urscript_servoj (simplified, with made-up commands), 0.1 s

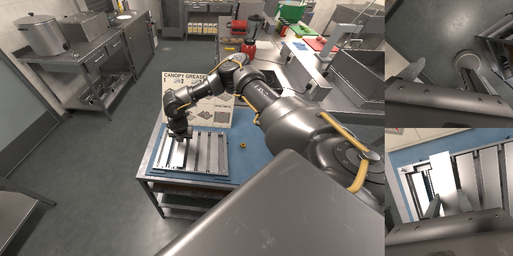R joints 86 30 -114 98 -70 -24 20, 543 -283 72, 22 -20 -95, -66 -76 1, 39. L joints -28 125 23 116 -67 23 136, 418 476 325, 0 0 -100, 0 -100 0, 110. Torso joints 905. Base. Head -35 48. Camera 115 -44 700, 55 -38 -74, -57 -82 0
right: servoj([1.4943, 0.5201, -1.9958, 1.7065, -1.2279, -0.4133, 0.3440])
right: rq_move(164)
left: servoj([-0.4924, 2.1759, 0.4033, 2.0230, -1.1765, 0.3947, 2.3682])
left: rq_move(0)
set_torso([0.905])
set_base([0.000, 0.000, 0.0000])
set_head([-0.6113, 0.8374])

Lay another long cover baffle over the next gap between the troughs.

right: servoj([1.4884, 0.5171, -1.9964, 1.7012, -1.2215, -0.4191, 0.3406])
right: rq_move(254)
left: servoj([-0.4919, 2.1745, 0.4024, 2.0222, -1.1766, 0.3947, 2.3664])
set_base([0.000, 0.000, -0.0004])
